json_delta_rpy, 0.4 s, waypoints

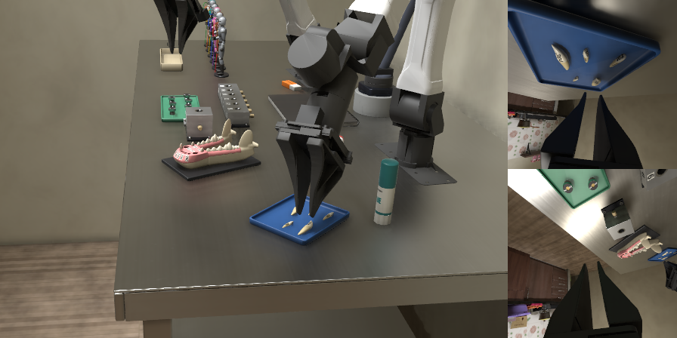R 453 8 154, 24 52 -82, -91 42 0, 15. L 339 513 36, 45 52 -73, -70 71 7, 17. Camera 616 1250 425, -24 -89 -39, -97 24 4

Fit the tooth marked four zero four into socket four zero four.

{"right": {"position": {"x": 0.0, "y": 0.0, "z": -0.1}, "grip": 0.19}, "left": {"position": {"x": -5.5, "y": 0.6, "z": -17.9}, "rotation": {"roll": 0.2, "pitch": 0.4, "yaw": 1.6}}}
